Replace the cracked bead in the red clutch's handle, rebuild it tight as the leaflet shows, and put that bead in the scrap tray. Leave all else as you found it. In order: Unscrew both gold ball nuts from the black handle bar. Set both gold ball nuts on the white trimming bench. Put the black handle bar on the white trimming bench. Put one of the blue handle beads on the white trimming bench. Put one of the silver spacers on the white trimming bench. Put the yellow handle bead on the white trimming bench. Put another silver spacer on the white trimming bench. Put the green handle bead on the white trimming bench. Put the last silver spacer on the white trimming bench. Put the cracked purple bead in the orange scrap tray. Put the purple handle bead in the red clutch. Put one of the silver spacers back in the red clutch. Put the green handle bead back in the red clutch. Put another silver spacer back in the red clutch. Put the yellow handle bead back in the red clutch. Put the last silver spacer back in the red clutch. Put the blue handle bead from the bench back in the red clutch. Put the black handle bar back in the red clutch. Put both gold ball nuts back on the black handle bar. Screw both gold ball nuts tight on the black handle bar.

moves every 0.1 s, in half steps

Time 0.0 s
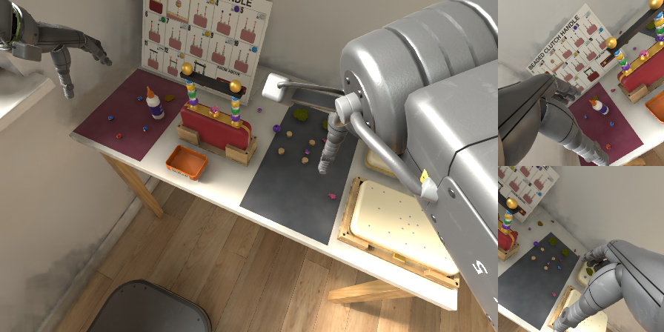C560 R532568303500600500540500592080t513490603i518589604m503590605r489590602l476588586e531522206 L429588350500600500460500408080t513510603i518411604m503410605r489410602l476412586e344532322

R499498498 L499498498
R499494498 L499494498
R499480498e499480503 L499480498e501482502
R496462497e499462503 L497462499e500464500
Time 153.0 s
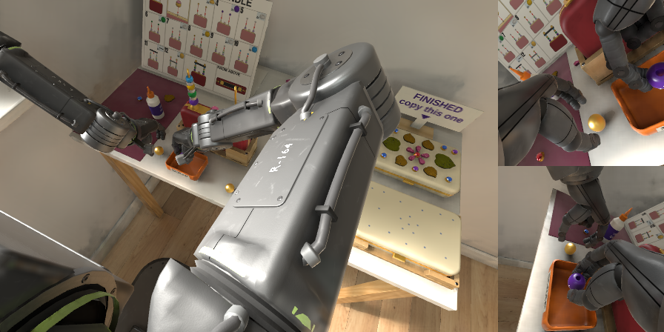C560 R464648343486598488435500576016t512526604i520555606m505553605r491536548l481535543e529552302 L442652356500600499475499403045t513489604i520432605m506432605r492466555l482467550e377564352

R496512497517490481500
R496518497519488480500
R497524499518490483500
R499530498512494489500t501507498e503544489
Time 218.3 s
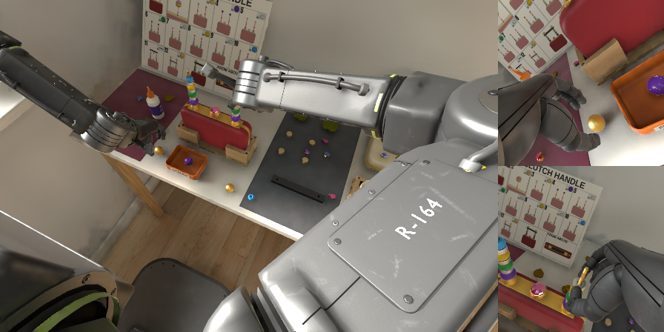C560 R498610360462591518542500591006t515524591i516549592m506537557r492535551l482534546e553541280 L442652356500600499475499403045t513489604i520432605m506432605r492466555l482467550e377564352

Rl500500499
Ri500495497
Rt499503498i500494497m500501499r500501499l500501499
Rt500504498m500501498r500501498l500501499
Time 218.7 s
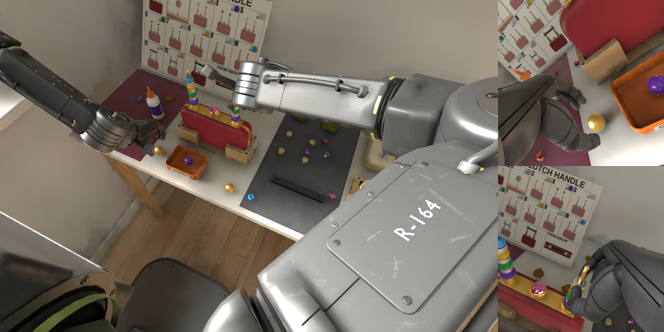C560 R498611360462591518542500591006t515524591i515549592m506538555r492536549l482534544e553541280 L442652356500600499475499403045t513489604i520432605m506432605r492466555l482467550e377564352

Rt500503499i501495498m500500499r500500499
Rt500501499i500498499m500499500r500499500
Rt500499500i500501500m500499501r500499501l500499501
Rt500498500i500501500
Rt500497500i500502500
Rt500497500i500502500
Rt499494501i499507500m500500502r500500501
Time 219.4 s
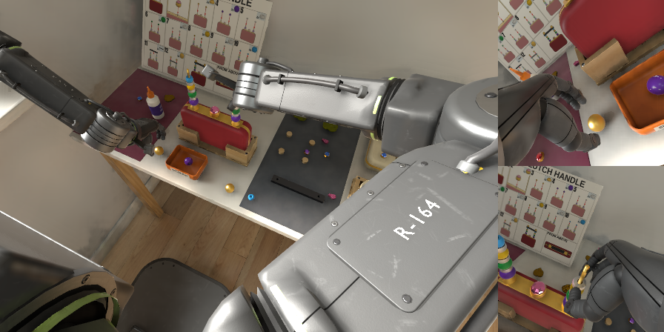C560 R498611360462591518542500591010t516521590i515552592m506537555r492535549l481534545e553542280 L442652356500600499475499403045t513489604i520432605m506432605r492466555l482467550e377564352

Rt498490501i498512500m500500504r500500503l501499502
Rt498494500m500500505l501499503
Rt499499499i499506499m500500504r500500503l501500503
Rm500500503l500500502
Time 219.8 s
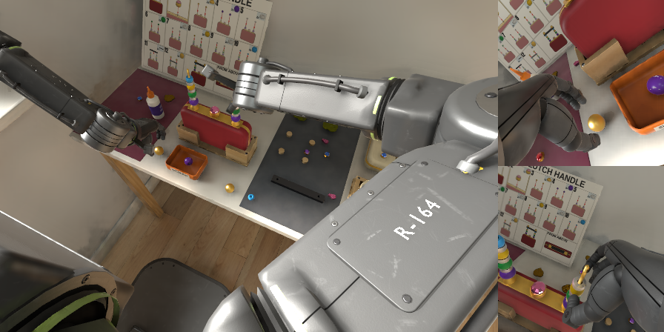C560 R498611360462591518542500591023t514513591i513563592m506536560r492535552l482533547e553542280 L442652356500600499475499403045t513489604i520432605m506432605r492466555l482467550e377564352

Rr500500502
Rl500500502
Rm500500501
R503498496r500499501
R521494488
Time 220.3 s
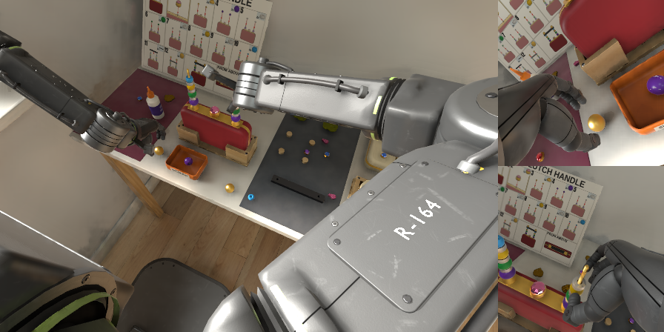C560 R498611359462591518542500591022t514515590i513564591m506536562r492534555l482533550e553542280 L442652356500600499475499403045t513489604i520432605m506432605r492466555l482467550e377564352

R538494477
R544516455
R536548437e532530450
R524576423e527552450
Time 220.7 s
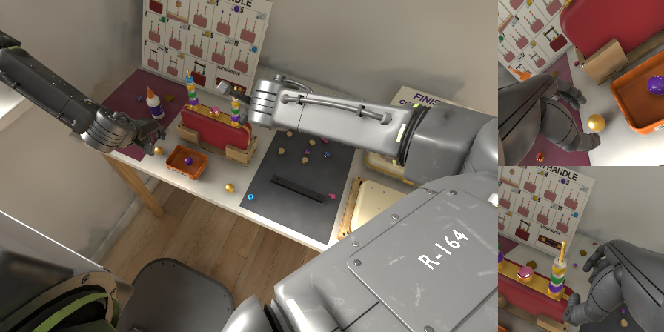C560 R505615352462591518542499591022t514515590i513564591m506536562r492534555l482533550e558543273 L442652356500600499475499403045t513489604i520432605m506432605r492466555l482467550e377564352

R516592418e523566451
R510600415e521572447
R508602416e515574448
R507602414e510570449
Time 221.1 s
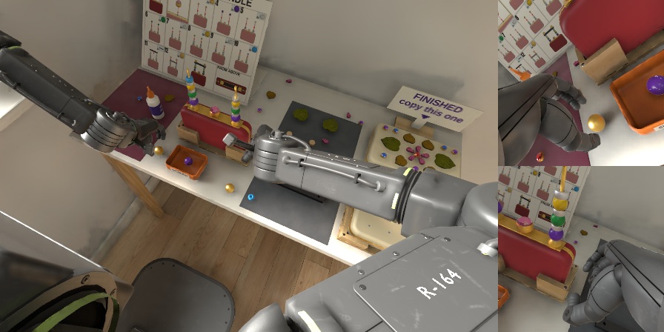C560 R507630340462591518542499591022t514515590i513564591m506536562r492534555l482533550e562555264 L442652356500600499475499403045t513489604i520432605m506432605r492466555l482467550e377564352

R510602415e507568446
R508600416e502566446
R508598420e498562451
R506586437e494552464
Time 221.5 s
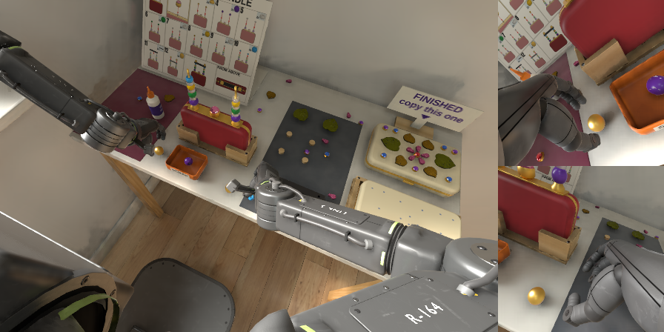C560 R508649324462591518542500591022t514515590i513564591m506536562r492534555l482533550e562567255 L442652356500600499475499403045t513489604i520432605m506432605r492466555l482467550e377564352

R505572459
R500546479
hold
hold
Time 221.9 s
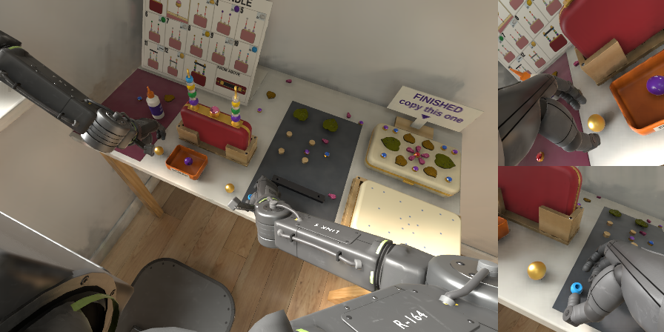C560 R509657320462591518542500591022t514515590i513564591m506536562r492534555l482533550e561572252 L442652356500600499475499403045t513489604i520432605m506432605r492466555l482467550e377564352

hold
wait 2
R500512500t500503500i500497500
R501524502t501508500i501492500
R501532502t501512500i502488500
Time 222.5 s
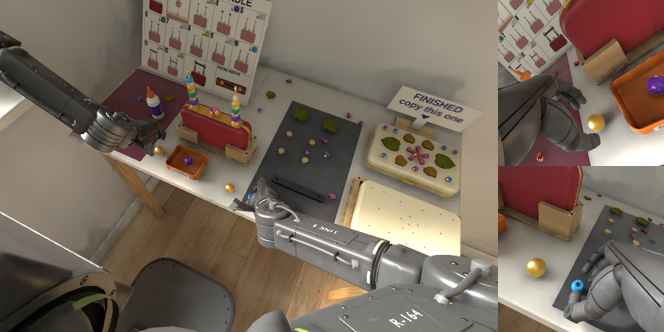C560 R509660321462591518542500591015t514520590i514559591m506536562r492534555l482533550e560574252 L442652356500600499475499403045t513489604i520432605m506432605r492466555l482467550e377564352

R500532500i501489500
R499522498t500506500i500495500
Rt499500500i499500500
Rt499495500i501497499m500500499l500500499
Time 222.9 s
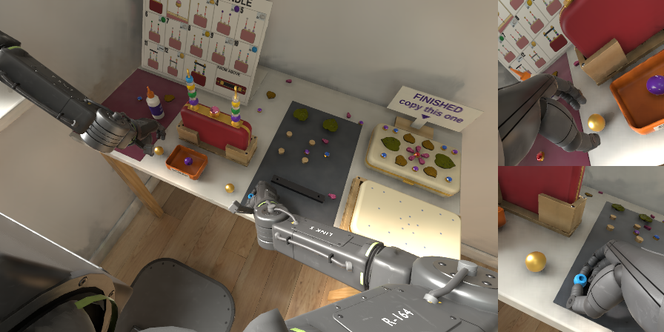C560 R509663321462591518542500591005t515527590i515553591m506536562r492534555l482533550e559576252 L442652355500600499475499403045t513489604i520432605m506432605r492466555l482467550e377564352

Rt499497499i501494497m500500497r500500498l501500498
Rt499500499i501492497
Ri501495498m500500497r500500497l501500498
Rt500506499i501493498m500500497l500500498
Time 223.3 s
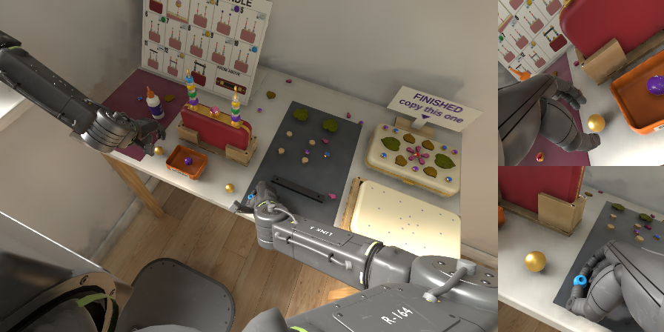C560 R509663321462591518542500591005t515525589i515550590m506536559r492533553l483533548e559576253 L442652356500600499475499403045t513489604i520432605m506432605r492466555l482467550e377564352

R499498498r500500498l500500498
R500480500t500506499i501492498m500500497r500500498l500500498
R500456504r500500498e512470505
R497426520e516452512
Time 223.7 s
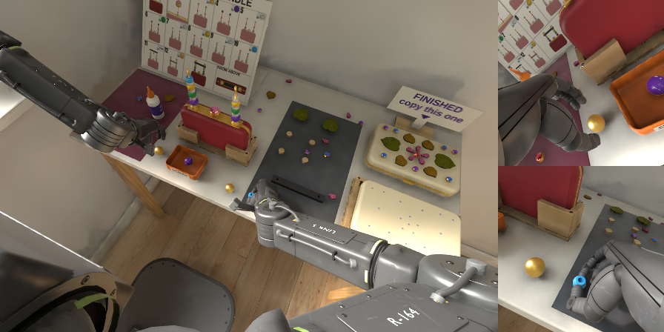C560 R509659321462591518542500591005t515526590i515549592m506536555r492533550l482533546e560575252 L442652356500600499475499403045t513489604i520432605m506432605r492466555l482467550e377564352

R494406535t500506497i502492496m500500498r500500498l500501498e515440524
R494394551e514432529
R494390558e509428536
R492386564m500501499r500501499l500501499e505426538
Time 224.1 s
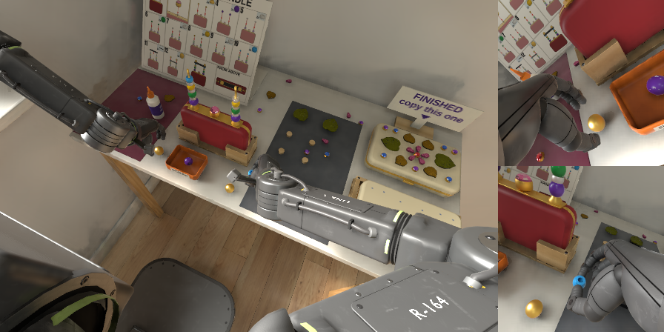C560 R508641330462591518542499591004t515526590i516549592m506537554r492533549l482534544e562564257 L442652356500600499475499403045t513489604i520432605m506432605r492466555l482467550e377564352

R492386564e500424541
R491386562e495422541
R492386564
R491384562r499501499
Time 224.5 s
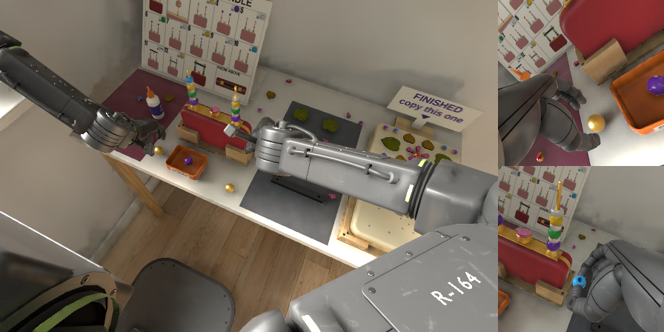C560 R507621341462591518542500591005t515526590i516549592m506537553r492534548l482535543e562551263 L442652356500600499475499403045t513489604i520432605m506432605r492466555l482467550e377564352

R492384564
R491386562e482418533
R490392560e475420534
R481416552
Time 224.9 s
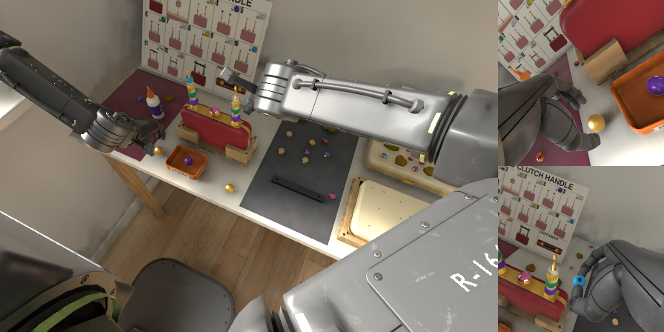C560 R506603352462591518542500591005t515526590i516549592m506537553r491535547l482535543e559537269 L442652356500600499475499403045t513489604i520432605m506432605r492466555l482467550e377564352

R472444541
R474470523
hold
Rt501505498i500492495r500501499
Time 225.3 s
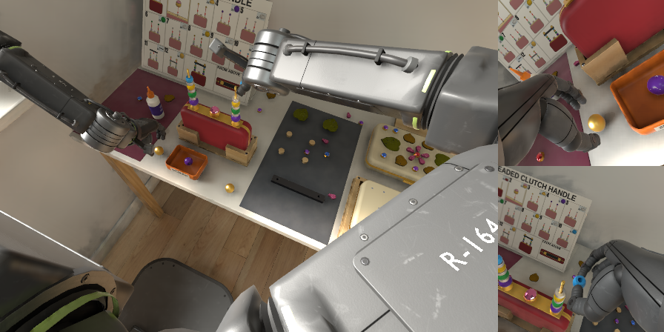C560 R502597357462591518542500591005t515526590i516549592m506537553r491535547l482535543e556532274 L442652356500600499475499403045t513489604i520432605m506432605r492466555l482467550e377564352

hold
hold
R487502505
R476504514
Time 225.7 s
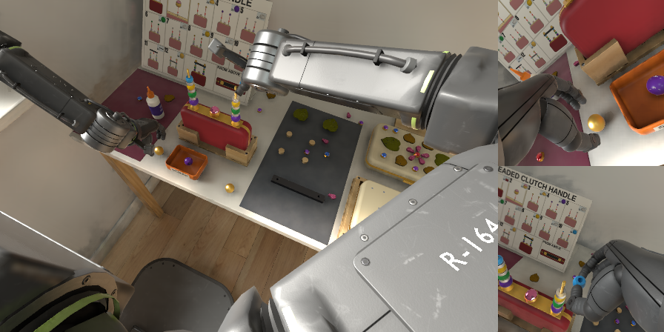C560 R501598357462591518542500591005t515525590i515549591m506537553r491536547l482535543e556532274 L442652356500600499475499403045t513489604i520432605m506432605r492466555l482467550e377564352

R472506516
R479508512
R488512502
R495516498
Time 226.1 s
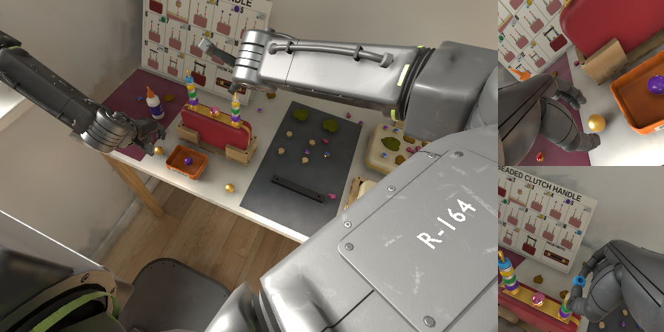C560 R498599359462591518542500591005t515525590i515549591m506537553r491536547l482535543e554534278 L442652356500600499475499403045t513489604i520432605m506432605r492466555l482467550e377564352

R499518498
R499520498e496512509
R499530498e498516508
R499538498e498520508
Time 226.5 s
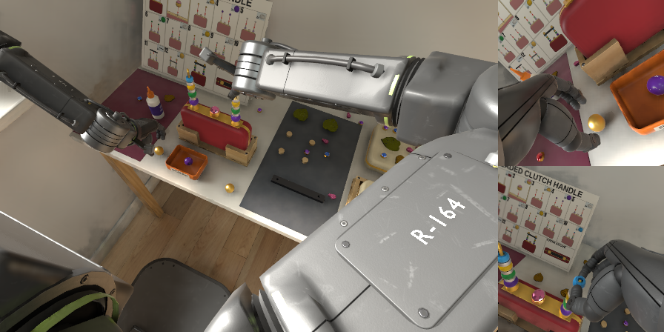C560 R498604359462591518542500591005t515525590i515549591m506537553r491536547l482535543e554536279 L442652356500600499475499403045t513489604i520432605m506432605r492466555l482467550e377564352

R501538497
R501530497
R501518497
hold
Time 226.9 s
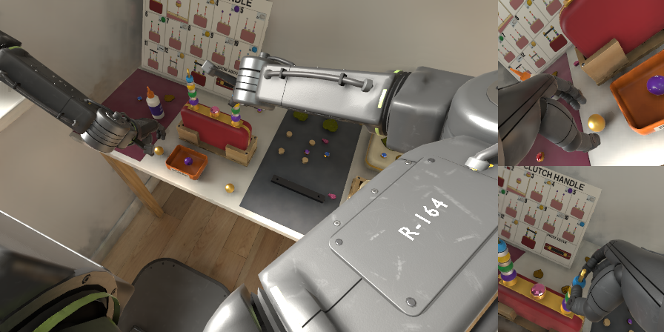C560 R498609359462591518542500591005t516525590i515549591m506537553r491536547l482535543e553539280 L442652356500600499475499403045t513489604i520432605m506432605r492466555l482467550e377564352

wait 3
Rt500503499i501496498
Rt499500500i500499500
R499500498t500499500i500501500
Rt500498500i500501500
Rt500497500i500502500
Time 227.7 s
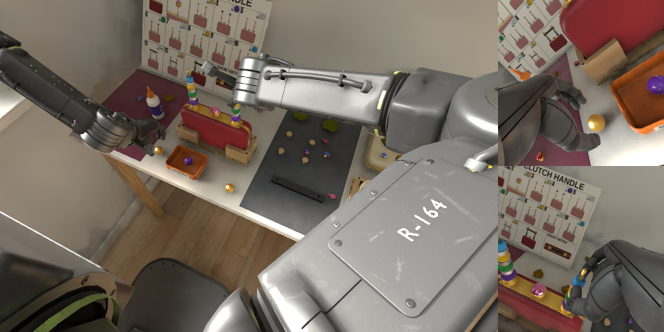C560 R498609359462591518542500591007t516524590i515551591m506537553r491536547l482535543e553540280 L442652356500600499475499403045t513489604i520432605m506432605r492466555l482467550e377564352

Rt500497500i500503500
Rt498491501i498511500m500499503r500500502l500500501
Rt497488501i498515500m500500505r500499503l501498503
Ri498513500m500500505r500498506l500498505
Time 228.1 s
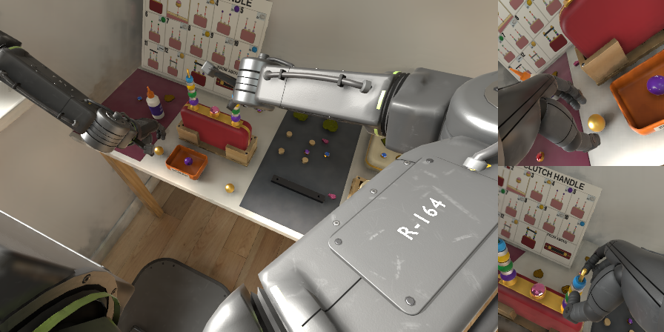C560 R498609359462591518542500591021t514515591i514561592m506537556r491535548l482534544e553540280 L442652356500600499475499403045t513489604i520432605m506432605r492466555l482467550e377564352

Rt498496500m500500505r500499503l500499502
Rt500499499m500500504r500500502l500500501
Rr500500502l501500501
Rm499500502l500500502
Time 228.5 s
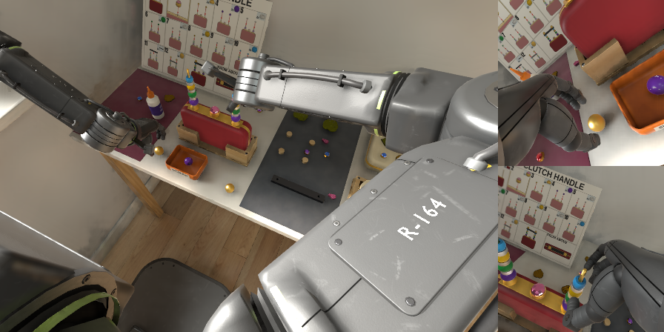C560 R498609359462591518542500591029t513511591i513568591m506537561r492534553l482533548e553540280 L442652356500600499475499403045t513489604i520432605m506432605r492466555l482467550e377564352

hold
Rm500500501r500500502l500500501
Rl501500501
R510496492
R526492485
R546488477l500500501
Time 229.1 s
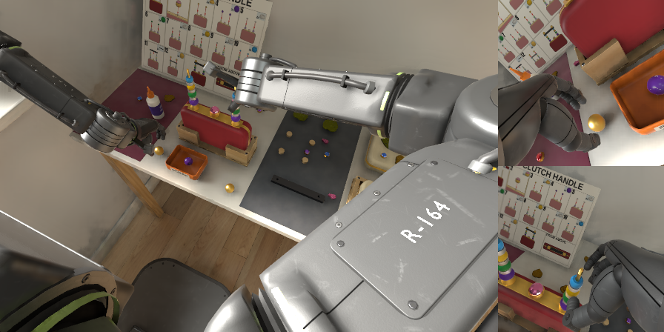C560 R499608359462591518542500591029t513511590i513568591m505537563r492534555l482533549e554539278 L442652356500600499475499403045t513489604i520432605m506432605r492466555l482467550e377564352

R563488470
R568492467e531486444
R564494467e525486450
R545498475
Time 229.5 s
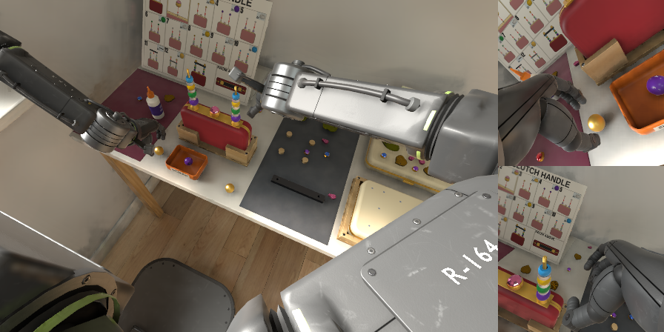C560 R510607354462591518542499591029t513511590i513568591m505537563r492534555l482533550e560537269 L442652356500600499475499403045t513489604i520432605m506432605r492466555l482467550e377564352

R526498485
hold
hold
hold
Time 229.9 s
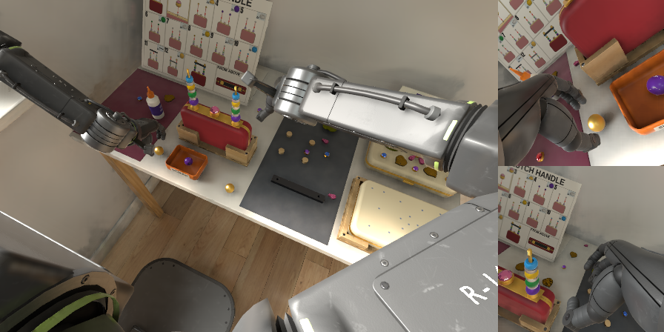C560 R514607352462591518542500591029t513511590i513568591m505537563r492534555l482533550e561537266 L442652356500600499475499403045t513489604i520432605m506432605r492466555l482467550e377564352

hold
Rt500498503i500503504m500500503
Rt502493510i502510511m499504519
Rt500486513i502516512m498522536
Rt500482509i504517507m498543537
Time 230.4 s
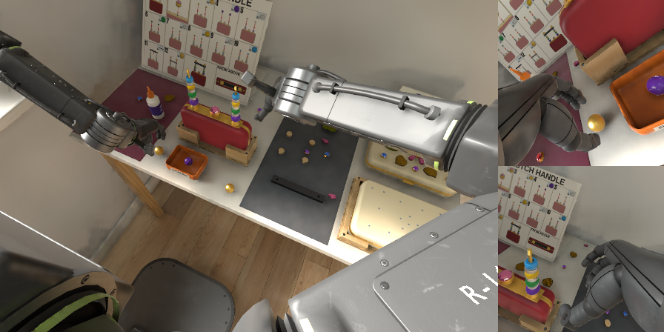C560 R514607352462591518542500591052t514500603i514583604m503548592r492534555l482533550e561537266 L442652356500600499475499403045t513489604i520432605m506432605r492466555l482467550e377564352

Ri505508503m500544522
Rt499494500i505504500m502530506
Rt499497499m502516500
hold
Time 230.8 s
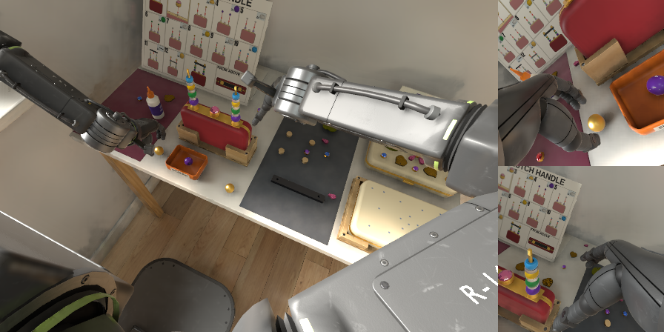C560 R514607352462591518542500591080t513490603i520589604m505588605r492534555l482533550e561537266 L442652356500600499475499403045t513489604i520432605m506432605r492466555l482467550e377564352

R500502496t500502501i500497501m501496500
R512520484497500495500t500509501i500491501m500488500
R526542472494502490500t500514501i500489501
R542566456490502483500t500511501i500489500m500488500
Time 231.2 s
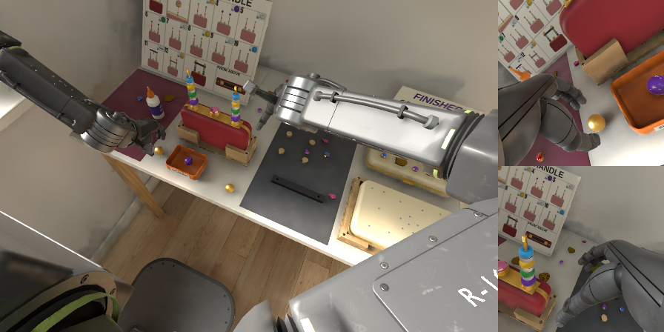C560 R517611349465592516542500591067t513499605i520579606m505578605r492534555l482533550e561538265 L442652356500600499475499403045t513489604i520432605m506432605r492466555l482467550e377564352

R554584445489502476500i500489500m500488500e513546474
R559594438487502473500t500503499i500489500m500490500
R561598437487502473500t500502498i500496500e512556468
R561598437487504473500t500506499i500496500e509560470
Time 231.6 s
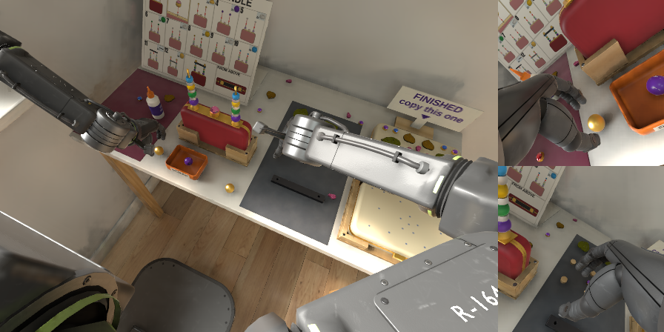C560 R527628339480597510543500590049t513505605i520569606m505567605r492534555l482533550e564546260 L442652356500600499474499403045t513489604i520432605m506432605r492466555l482467550e377564352

R561598437487504473500t500499500i500499500m500499500e506554474
R561596437487504473500t500505500i500494499m500496499l500500499
R556594439487502473500t500502500i500498500m500499500l501500500e499550482
R543586453490502478500t500504500m500501500e497552486
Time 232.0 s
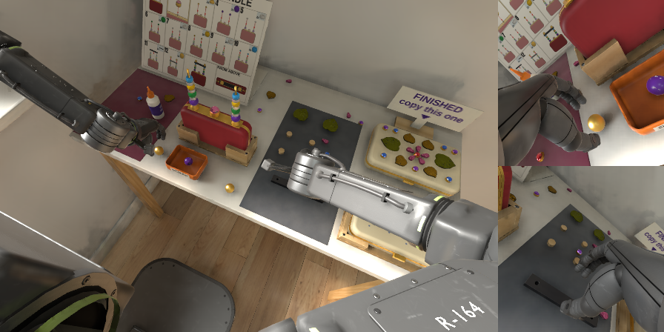C560 R538644328495600502545500589043t513509605i520565605m505564605r492534555l482533550e564555256 L442652356500600499475499403045t513489604i520432605m506432605r492466555l482467550e377564352

R528572468m500501500e492548498
R514546483496500493500t500510499i500495499m500496499r500500499l500500499
R504520491498500497500t500502500i500501500m500501500r500500501l499500500
R498504497t500501500i500502500
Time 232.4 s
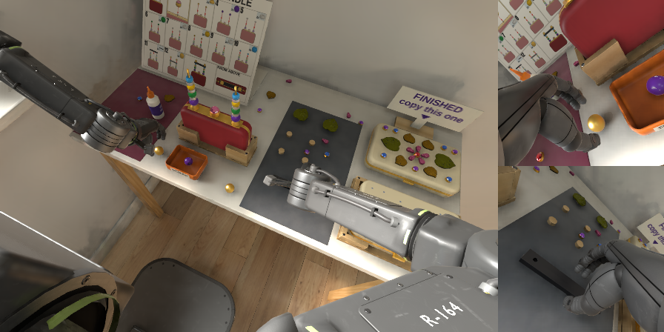C560 R541652325500600500545500589037t513514605i520564605m505564605r492534555l482533550e564561255 L442652356500600499475499403045t513489604i520432605m506432605r492466555l482467550e377564352

Rr500500501
Rm500501500l501500500
Rt500499500
hold
R500502500t500503500i500497500m500497500
R500514504500496500500t500509500i500492500m500492500
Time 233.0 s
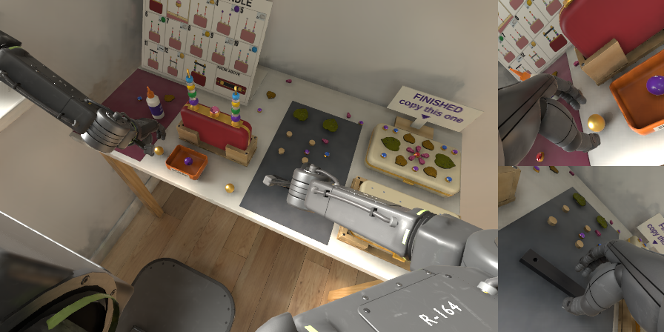C560 R541653325500600500545500589037t513514605i520564605m505565605r492534556l482533550e563561255 L442652356500600499475499403045t513489604i520432605m506432605r492466555l482467550e377564352

R502530508500494500500t500512500i500488500m500488500
R502538508500494500500t500512500i500488500m500488500
R502538503500496500500t500509500i500491500m500491500
R499526503t500506498i500497499m500498499r500500499
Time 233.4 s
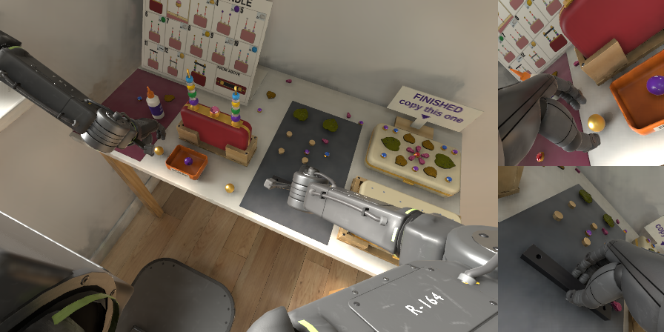C560 R541659327500600500542501591017t513524605i520553606m505553606r492534556l482533550e562564257 L442652356500600499475499403045t513489604i520432605m506432605r492466555l482467550e377564352

Rt501509497r500500498l500500498
Rt501513496i499494498m500494498r500500497
Rt502514496i499493498l500500498
Rt502514496i499492498m500493498r500500498l500500498
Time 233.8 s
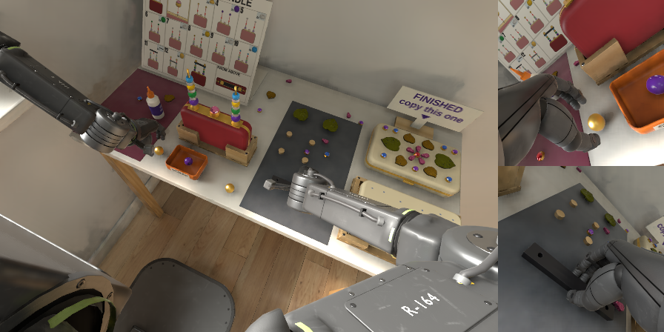C560 R541659327500600499542501591016t512524604i520552605m506552605r492534553l482533548e562565258 L442652355500600499475499403045t513489604i520432605m506432605r492466555l482467550e377564352

Rt502516496m499493498r500500498
Rt502518495i499492498m499493497r500500498l500501498
R499502498
R499484498502500499500t502520494i499492498m500492497r500501498l500501498
R496458500t503521493i499491497
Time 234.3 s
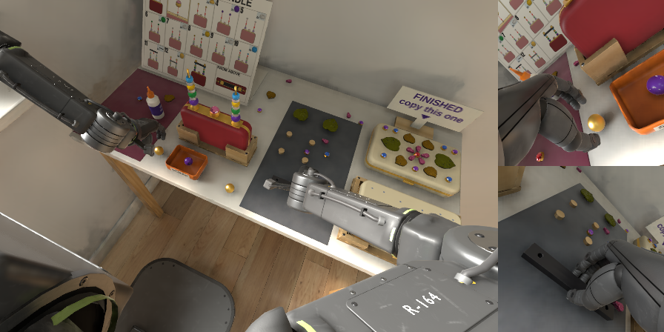C560 R541658327500600500542501591015t512525605i520552606m505553605r492534550l482534545e562565258 L442652356500600499475499403045t513489604i520432605m506432605r492466555l482467550e377564352

R478428510t503521493i498490497m500490496r500501498e509462500
R457406517t503522492i498489496m499489495e507450512
R438396528
R427394534t503524491i498487495m499488494r500501498l500501499
